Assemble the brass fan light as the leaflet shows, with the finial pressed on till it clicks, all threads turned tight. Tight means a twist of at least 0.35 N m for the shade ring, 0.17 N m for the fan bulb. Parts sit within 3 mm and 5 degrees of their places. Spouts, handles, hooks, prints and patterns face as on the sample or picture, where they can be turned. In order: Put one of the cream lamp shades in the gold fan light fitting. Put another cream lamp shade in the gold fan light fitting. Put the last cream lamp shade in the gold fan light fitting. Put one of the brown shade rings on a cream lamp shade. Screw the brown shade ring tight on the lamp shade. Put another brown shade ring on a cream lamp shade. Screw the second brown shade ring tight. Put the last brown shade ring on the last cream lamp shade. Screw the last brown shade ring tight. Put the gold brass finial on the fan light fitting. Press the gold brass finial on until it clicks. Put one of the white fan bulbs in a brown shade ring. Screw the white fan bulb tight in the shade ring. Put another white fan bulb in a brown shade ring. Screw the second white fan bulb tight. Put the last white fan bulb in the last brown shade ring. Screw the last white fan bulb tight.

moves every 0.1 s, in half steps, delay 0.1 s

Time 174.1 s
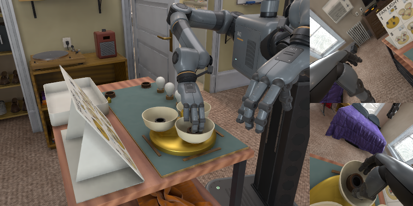C524 R530605438500600495518495402052t517512624i527580625m506581625r487541567e525536550 L557560368500600500588500548096t517513622i529394623m506393625r482393621e640573400

R500502500500424500500
R500504500500424500500
R500510500500432500500e528542442
R502516500500450500500e527522446
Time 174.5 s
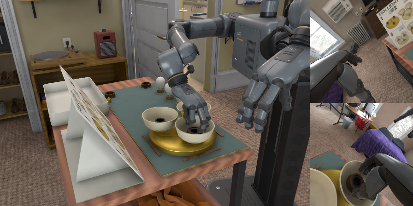C524 R530605438504600496566495425052t517512624i527580625m506581625r487541567e528550540 L556560368500600500588500548096t517513622i529394623m506393625r482393621e640573400

R502522500500472500500
R500520502
hold
hold
